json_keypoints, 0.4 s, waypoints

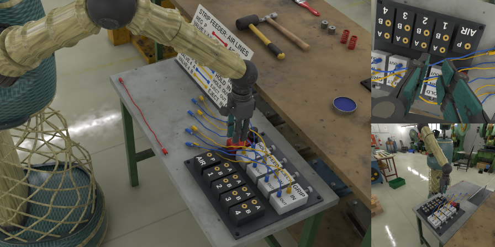R 786 -414 946, -3 -11 -99, -25 96 -10, 23. Base. Camera 432 -1489 2052, 12 72 -69, 99 -16 0
{"arm": {"points": [790.2, -400.8, 1065.5, 791.3, -434.6, 948.4, 780.7, -393.3, 944.2]}, "base": [0.0, 0.0, 0.000]}

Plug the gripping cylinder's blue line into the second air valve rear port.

{"arm": {"points": [738.6, -338.0, 1034.1, 729.9, -367.7, 916.2, 739.0, -325.9, 912.8]}, "base": [0.1, 0.0, 0.001]}
